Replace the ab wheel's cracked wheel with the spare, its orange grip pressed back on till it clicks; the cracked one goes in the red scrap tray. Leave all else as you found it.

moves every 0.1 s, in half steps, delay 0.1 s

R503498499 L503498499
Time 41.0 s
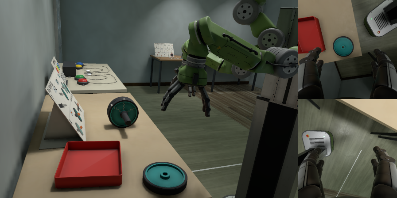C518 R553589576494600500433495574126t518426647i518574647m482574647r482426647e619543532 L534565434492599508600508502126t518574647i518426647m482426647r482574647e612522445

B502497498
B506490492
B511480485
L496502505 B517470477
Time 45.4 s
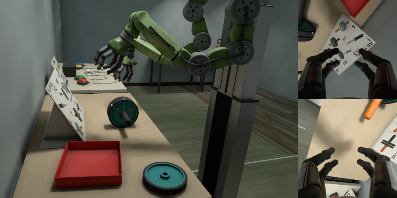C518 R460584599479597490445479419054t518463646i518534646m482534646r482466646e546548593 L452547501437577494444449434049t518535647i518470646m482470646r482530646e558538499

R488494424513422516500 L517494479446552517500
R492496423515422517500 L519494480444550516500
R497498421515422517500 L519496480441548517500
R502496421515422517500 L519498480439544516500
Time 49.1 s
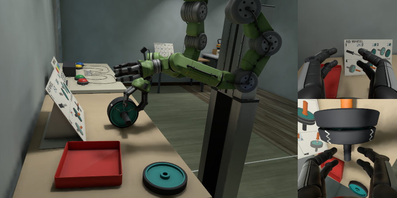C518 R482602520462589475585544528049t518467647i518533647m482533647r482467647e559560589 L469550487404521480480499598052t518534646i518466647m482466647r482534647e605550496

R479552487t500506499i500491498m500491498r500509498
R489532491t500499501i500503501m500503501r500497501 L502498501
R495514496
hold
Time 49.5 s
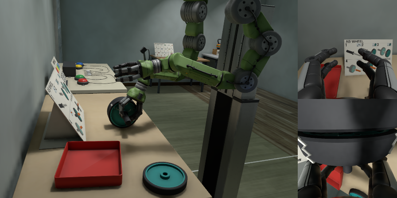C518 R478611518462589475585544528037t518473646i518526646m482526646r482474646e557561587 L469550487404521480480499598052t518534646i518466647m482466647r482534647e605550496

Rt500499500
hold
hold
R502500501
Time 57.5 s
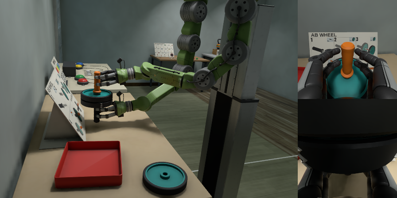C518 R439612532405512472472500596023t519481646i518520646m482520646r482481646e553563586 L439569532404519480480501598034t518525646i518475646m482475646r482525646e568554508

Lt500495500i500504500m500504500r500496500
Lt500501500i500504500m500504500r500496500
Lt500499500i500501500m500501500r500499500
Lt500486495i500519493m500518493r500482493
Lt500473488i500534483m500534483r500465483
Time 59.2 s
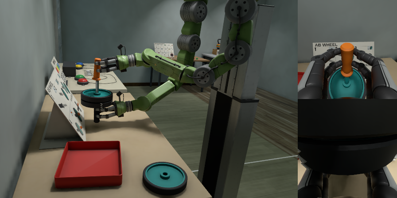C518 R439612532405512472472500596023t519481646i518519646m482520646r482480646e553563586 L440550533404519480480501598022t519518646i518480646m482481645r482518645e567550509

L504482500
L503494499i500544473r500461477
hold
hold
hold
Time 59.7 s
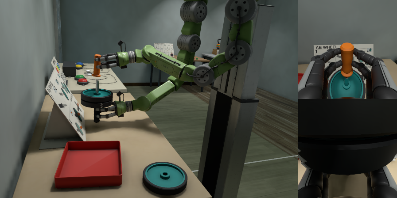C518 R439612532405512472472500596023t519481646i518519646m482520646r482480646e553563586 L440548533404519480480501598022t519518646i518480646m482481645r482518645e567550509

L511494489500496500500
L522492477500492500500
L536502459501488498500
L547514442501482498500
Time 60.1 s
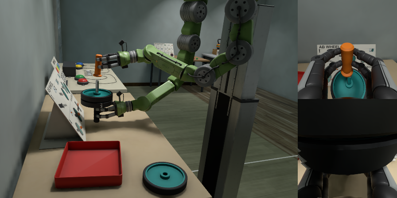C518 R439612532405512472472500596023t519481646i518519646m482520646r482480646e553563586 L444548528405520475475501597022t519518646i518480646m482481645r482518645e570551507

L556526430501478498500
L560532425503476499500
L561536423503476499500
L562540422501474498500
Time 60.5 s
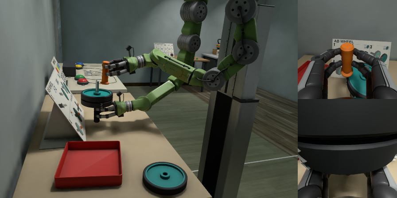C518 R439612532405512472472500596023t519481646i518519646m482520646r482480646e553563586 L454554514410522463462500592022t519518646i518480646m482481645r482518645e577553503

L561542423501474498500
L560546425501474498500
L559548424501476498500
L558550426501476498500
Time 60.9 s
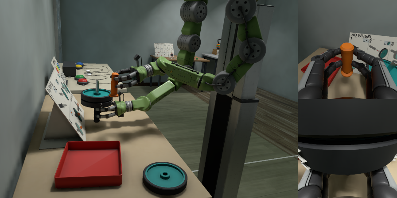C518 R439612532405512472472500596023t519481646i518519646m482520646r482480646e553563586 L467563498418524448446500584022t519518646i518480646m482481645r482518645e587555498

L557554428501476498500
L556558430501476498500
L553562433501478498500
L549566438501480498500
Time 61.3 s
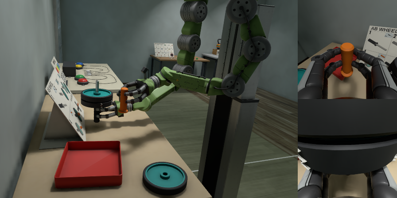C518 R439612532405512472472500596023t519481646i518519646m482520646r482480646e553563586 L479576482428526435433500574022t519518646i518480646m482481645r482518645e595556494

L547574443499480497500
L543580448501482498500
L534588458501486498500
L528592468501490498500
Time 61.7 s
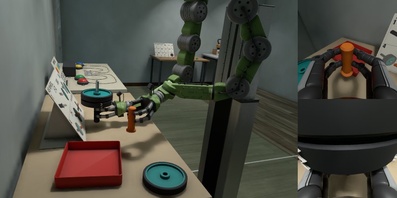C518 R439612532405512472472500596023t519481646i518519646m482520646r482480646e553563586 L489595469438527426423501564022t519518646i518480646m482481645r482518645e599558494

L518586482501492498500
L513576490i500544472r500461478
L505560498
L504544502
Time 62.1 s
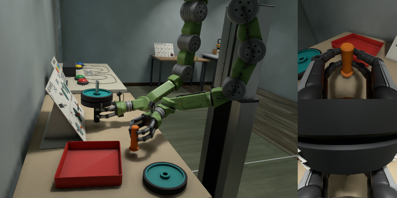C518 R439612532405512472472500596023t519481646i518519646m482520646r482480646e553563586 L492610466441527424421501561022t519518646i518480646m482481645r482518645e596560495

L504526502
L504516502
L502506501
hold
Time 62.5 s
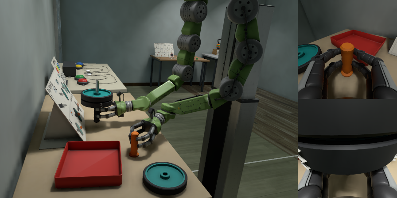C518 R439612532405512472472500596023t519481646i518519646m482520646r482480646e553563586 L492616466441527424421501561022t519518646i518480646m482481645r482518645e594560495

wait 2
Lt499479490i501534483m501537480r501470486
Lt499497500i500514497m500511499r500492500
Lt500537503i500464504m500462505r500540505
Lt500570491i500429491m500427491r500573490
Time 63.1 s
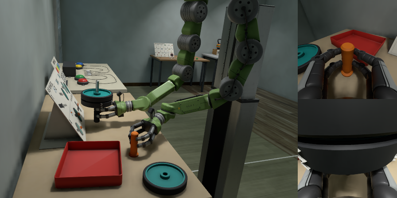C518 R439612532405512472472500596023t519481646i518519646m482520646r482480646e553563586 L492616466441528424421501561025t518521647i518480647m482481647r482520647e593560495

Lt500573480i500422482m500428486r500572484
Li500450479m500455482r500546480
Lt500518487i500478486m500477485r500522486
Ri501455468m501456473r501542475 Li500493493r500510492
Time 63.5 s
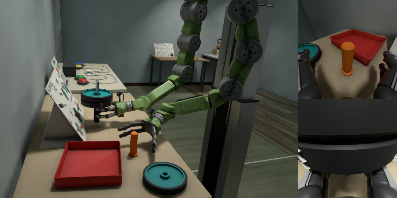C518 R439612532405512472472500596023t519481646i518519646m482520646r482480646e553563586 L492616466441528424421501561126t518595633i518400631m482404634r482598632e593561495

hold
Li500500499
L505496504i500499499m500501500r500499501
L515488517t500495503i500505502m500508505r500493505
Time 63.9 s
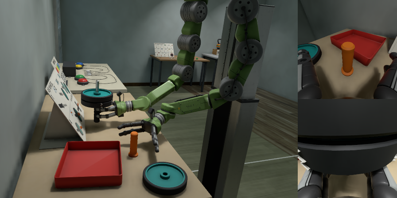C518 R439612532405512472472500596022t519481646i518519646m482520646r482480646e553563586 L492616466441528424421501561126t518601627i518401632m482398630r482601630e594560495

L528478531t500499500i500498497m500501500r500499501
L541468547t500494504i500506503m500507505r500491506
L545464553t500500501i500497497m500498498r500502498
L538466545m500499499r500502498
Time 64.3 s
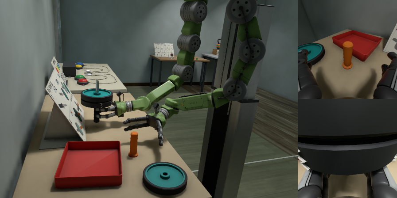C518 R439612532405512472472500596022t519481646i518519646m482520646r482480646e553563586 L499610475441528424421501562126t518596631i518404634m482404633r482595634e599559492

L526464537t500502499
L513452531501502498500
L496434531502506494500
L473418534507510488500
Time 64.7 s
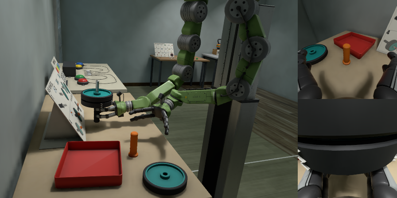C518 R439612532405512472472500596022t519481646i518519646m482520646r482480646e553563586 L502602482440529425422501563126t518598630i518401631m482402631r482598631e601558490

L455412538509514482500
L441414539510518480500
L431420541513522477500
L426426544514522476500
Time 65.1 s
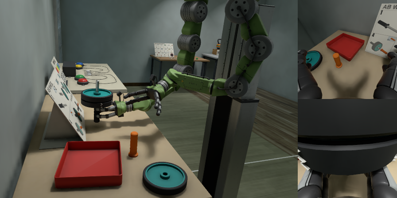C518 R439612532405512472472500596022t519481646i518519646m482520646r482480646e553563586 L491584490437543435431506572126t518598630i518401631m482402631r482598631e599555491

L424434545514524476500
L422440548514524476500
L423446551517524474500
L426452554517524474500
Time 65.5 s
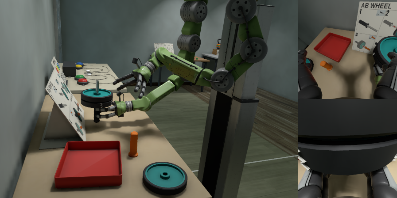C518 R439612532405512472472500596022t519481646i518519646m482520646r482480646e553563586 L472570502438563454447510584126t518598630i518401631m482402631r482598631e580550501

L427456557517526474500
L428460559515526474500
L430466560515524474500
L432472565517524474500
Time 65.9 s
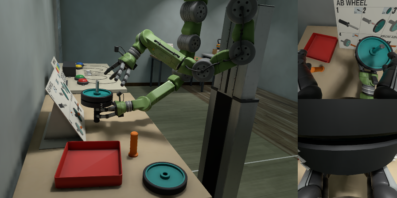C518 R439612532405512472472500596022t519481646i518519646m482520646r482480646e553563586 L456563515445579472465509593126t518598630i518401631m482402631r482598631e558541508

L436482567517524474500
L443490567516522476500
L454500559515520480500
L473512541510514487500
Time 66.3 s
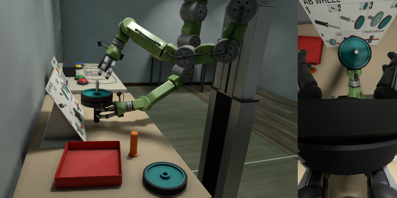C518 R439612532405512472472500596022t519481646i518519646m482520646r482480646e553563586 L443561529457590489482503598126t518598630i518401631m482402631r482598631e540528513

L489528521505508493500
L499548508
L504568500502500501500
L503582497
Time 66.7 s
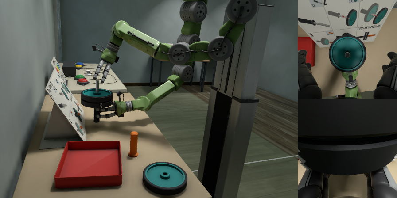C518 R439612532405512472472500596022t519481646i518519646m482520646r482480646e553564586 L441571532460591493485501599126t518598630i518401631m482402631r482598631e538530514

L502582496
Rt499530485i501455468m501456473r501542476 L501570498
L503554499
L503538499
